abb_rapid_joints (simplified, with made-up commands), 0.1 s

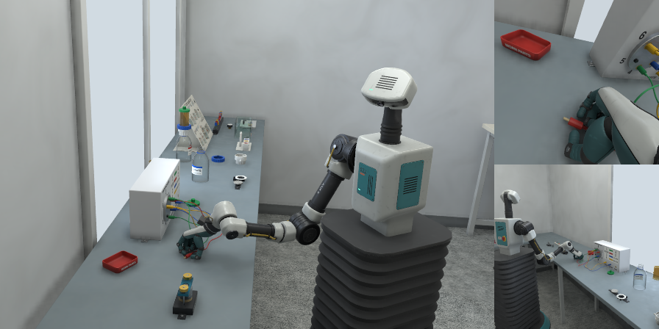R joints 20 8 89 -17 -74 67, 552 -349 -4, 25 14 -96, 48 -88 0, 12, tips 17 27 106, 18 66 107, 7 44 74, -10 40 66, -21 39 59. Torso joints 318. Base. Camera 1118 1148 896, -44 -84 -32, -89 45 5
MoveAbsJ [19.6,8.3,89.1,-17.4,-74.3,66.9], v10, fine, tool0;
g_MoveTo 12.5;
Set_thumb [17.3,27.3,106.3];
Set_index [17.6,65.8,107.5];
Set_middle [6.7,43.7,73.9];
Set_ring [-9.8,40.2,65.7];
Set_little [-21.4,39.3,59.4];
Set_torso [318.1];
Set_base [0.0,0.0,0.0];

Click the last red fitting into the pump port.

MoveAbsJ [19.6,8.3,89.1,-17.4,-74.2,66.9], v10, fine, tool0;
g_MoveTo 6.6;
Set_thumb [17.3,31.4,106.3];
Set_index [17.6,60.8,107.5];
Set_middle [6.6,43.9,73.4];
Set_ring [-9.8,40.2,65.4];
Set_little [-21.0,39.3,59.5];
